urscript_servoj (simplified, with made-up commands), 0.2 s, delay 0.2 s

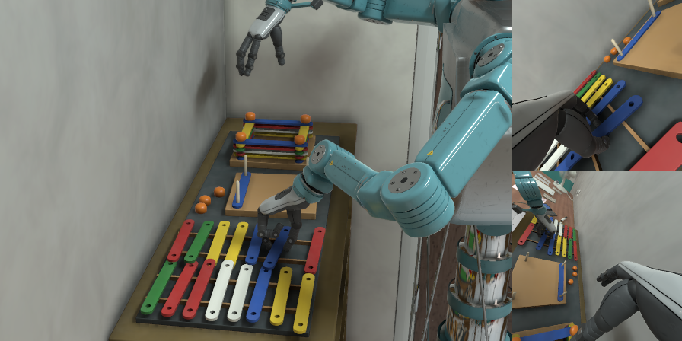R joints 81 50 -59 96 88 -74 -7, 524 -210 282, 1 0 -100, 64 77 0, 96, tips 15 -12 123, 21 106 124, 4 106 125. L joints 50 50 -75 116 22 -68 65, 449 199 31, 1 5 -100, -99 12 0, 11, tips 15 -29 124, 15 -65 125, 7 -43 74. Torso joints 389. Base. Camera 317 1619 834, 11 -91 -41, -99 -12 -1
right: servoj([1.4094, 0.8732, -1.0324, 1.6783, 1.5310, -1.2955, -0.1268])
right: rq_move(0)
right: set_thumb([0.015, -0.012, 0.123])
right: set_index([0.021, 0.106, 0.124])
right: set_middle([0.004, 0.106, 0.125])
left: servoj([0.8737, 0.8781, -1.3131, 2.0316, 0.3858, -1.1874, 1.1350])
left: rq_move(227)
left: set_thumb([0.015, -0.029, 0.124])
left: set_index([0.015, -0.065, 0.125])
left: set_middle([0.007, -0.043, 0.074])
set_torso([0.389])
set_base([0.000, 0.000, 0.0000])

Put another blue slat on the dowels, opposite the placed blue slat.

left: servoj([0.8912, 0.8825, -1.3010, 2.0594, 0.4110, -1.2185, 1.1292])
left: rq_move(255)
left: set_thumb([0.016, -0.038, 0.122])
left: set_index([0.017, -0.055, 0.123])
left: set_middle([0.007, -0.043, 0.072])
set_base([0.000, 0.000, -0.0001])
